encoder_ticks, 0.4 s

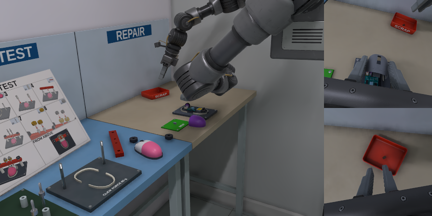R joints 87 30 -112 69 -45 -6 -62, 711 -281 111, 41 10 -91, 23 -97 0, 20. L joints 49 -5 -106 88 45 -82 -127, 507 -127 82, 79 -17 -59, -21 -98 0, 46. Torso joints 802. Base. Camera 5 1054 474, 45 -83 -33, -89 -46 -5
3038,2390,776,2835,1536,1980,1338,20,2604,1996,845,3053,2558,1112,608,46,802,0,0,2048

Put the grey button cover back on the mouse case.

3038,2390,776,2835,1536,1980,1338,20,2620,1956,751,3000,2617,1056,682,37,802,0,0,2048
